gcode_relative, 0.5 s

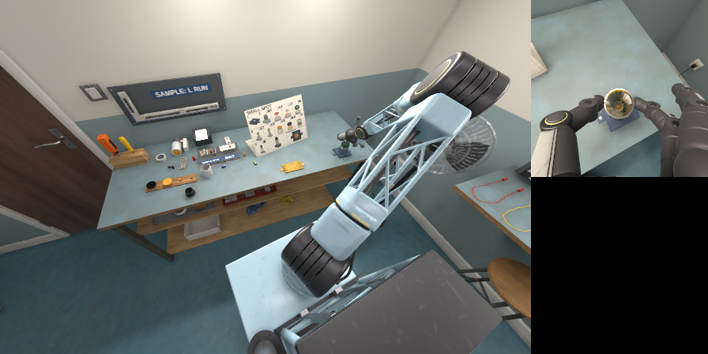R 569 -681 120, 52 -37 -77, -59 -81 -1, 46, tips 0 -37 175, 30 95 176, 0 33 178, -30 96 176. Base. Camera 8 170 858, 55 -27 -79, -43 -90 0

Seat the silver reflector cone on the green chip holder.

G91 G1 X-1.4 Y0.3 Z2.4 A-0.9 B-0.4 C0.2 S31.2
